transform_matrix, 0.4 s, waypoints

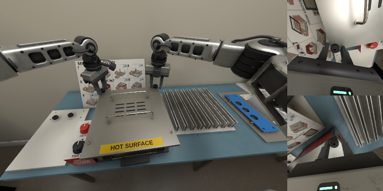R 530 -136 1039, 0 0 -100, -37 -93 0, 37. L 533 145 1037, 0 0 -100, -89 46 0, 37. Base. Head -8 42. Camera 123 -12 1346, 74 -10 -67, -14 -99 0
right matrix: 0.928 -0.373 -0.002 0.530 -0.373 -0.928 0.001 -0.136 -0.002 0.000 -1.000 1.039; gripper: 0.037
left matrix: -0.458 -0.889 0.002 0.533 -0.889 0.458 -0.001 0.145 0.000 -0.002 -1.000 1.037; gripper: 0.037
base: 0.000 0.000 0.000
head: -0.140 0.733

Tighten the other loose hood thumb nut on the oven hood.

right matrix: 0.915 0.403 -0.001 0.531 0.403 -0.915 0.000 -0.136 0.000 -0.001 -1.000 1.039
left matrix: 0.313 -0.950 0.002 0.533 -0.950 -0.313 0.001 0.145 0.000 -0.002 -1.000 1.037
head: -0.138 0.730
